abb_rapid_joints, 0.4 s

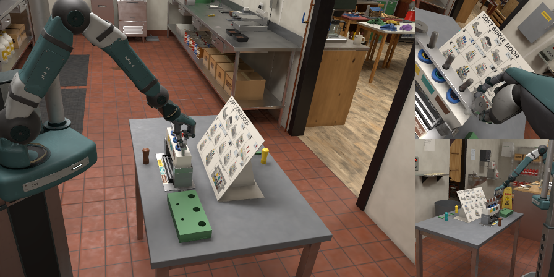R joints -68 25 119 -1 0, 241 501 1054, 0 0 -100, 37 93 0, 5, tips 1 31 124, 30 59 124, 6 44 70. Torso joints 748. Base. Camera 1001 -363 1714, -53 70 -49, 77 63 7
MoveAbsJ [-68.5,24.8,118.6,-0.6,0.0], vmax, fine, tool0;
g_MoveTo 4.9;
Set_thumb [1.3,31.2,123.9];
Set_index [30.4,58.6,124.3];
Set_middle [6.5,43.8,69.7];
Set_torso [748.0];
Set_base [0.0,0.0,0.0];

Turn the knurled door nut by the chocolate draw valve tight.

g_MoveTo 0.0;
Set_thumb [12.0,37.2,123.2];
Set_index [22.3,50.8,121.2];
Set_middle [6.5,43.7,68.9];
Set_base [0.1,0.0,0.0];
